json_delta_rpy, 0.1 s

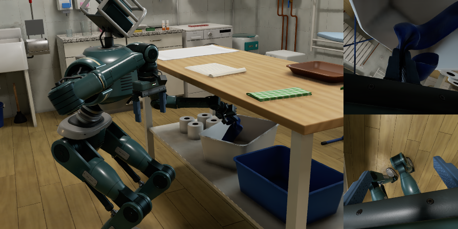R 330 -267 547, 1 0 -100, -34 -94 0, 110. L 430 619 236, 39 67 -63, -91 18 -37, 7. Camera 860 -1364 944, -36 88 -31, 93 37 -5

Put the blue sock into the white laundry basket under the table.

{"left": {"position": {"x": -1.8, "y": 1.7, "z": -9.0}, "rotation": {"roll": -1.5, "pitch": 3.2, "yaw": 0.6}, "grip": 0.04}}
